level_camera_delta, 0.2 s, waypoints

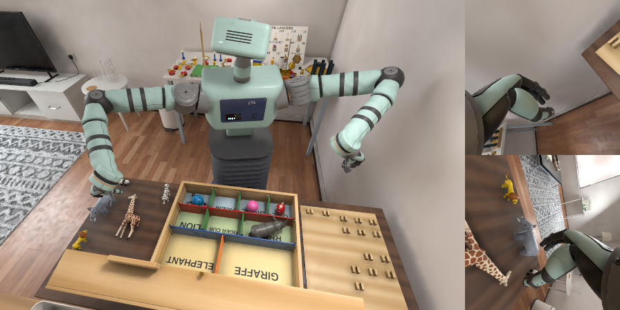R -479 693 478, 7 90 42, -100 9 -4, 66, tips 13 0 104, 20 78 105, 5 78 105. L 453 658 578, -5 97 25, -98 0 -19, 15, tips 13 -25 104, 20 -53 105, 5 -53 105. Base. Camera 818, -1 71 70, 100 1 0

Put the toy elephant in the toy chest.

R458504501503516506499i500500500m500500500 L500500500500500500501t500500500i500499500m500500500 B500500500
